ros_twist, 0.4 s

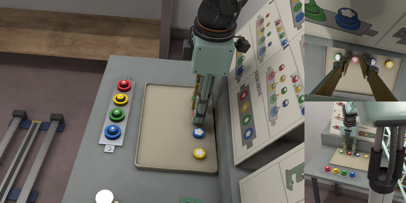R 840 562 32, 0 0 -100, 3 -100 0, 39. Camera 756 -47 635, -5 72 -70, 99 10 3

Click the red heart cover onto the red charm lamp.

twist: {linear: {x: 0.000, y: 0.000, z: 0.000}, angular: {x: 0.00, y: 0.00, z: 0.00}}
gripper: {position: 0.001}
